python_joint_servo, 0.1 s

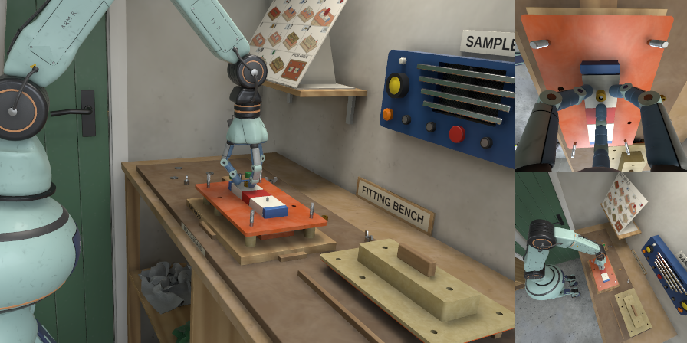R joints 5 22 110 -1 39 26, 458 -51 115, 5 -3 -100, 87 -50 6, 28, tips 0 -22 146, 19 11 146, -19 11 146. Torso joints 291. Base. Camera -24 -1075 475, 43 86 -29, 90 -43 6
arm.servo_j([0.094, 0.377, 1.923, -0.026, 0.674, 0.447])
arm.gripper.move(0.028)
arm.move_thumb(0.000, -0.022, 0.146)
arm.move_index(0.019, 0.011, 0.146)
arm.move_middle(-0.019, 0.011, 0.146)
torso.move(0.291)
base.move(0.000, 0.000, 0.000)

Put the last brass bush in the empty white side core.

arm.servo_j([0.096, 0.352, 1.896, -0.024, 0.726, 0.442])
